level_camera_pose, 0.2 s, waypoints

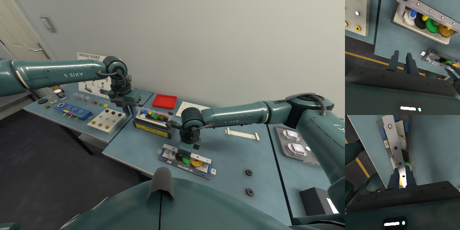R 58 464 240, 0 100 0, 36 0 93, 17. L -187 360 373, 0 100 0, 97 0 -23, 21. Base. Camera 542, 0 70 72, 100 0 0
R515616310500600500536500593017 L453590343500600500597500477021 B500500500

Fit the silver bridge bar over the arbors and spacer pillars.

R514616310500600501536499593000
